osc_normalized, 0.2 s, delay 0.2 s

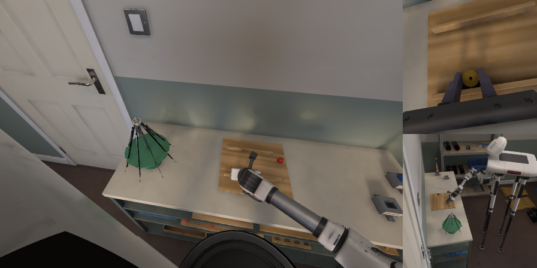R 678 80 27, 59 24 -77, 38 -93 0, 32. Base. Head 30 47. Camera 239 40 708, 59 34 -73, 50 -87 0

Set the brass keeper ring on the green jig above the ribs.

[-0.061, 0.143, 0.186, -0.012, 0.010, 0.042, 0.59, 0.000, 0.000, 0.000, 0.000, 0.000]
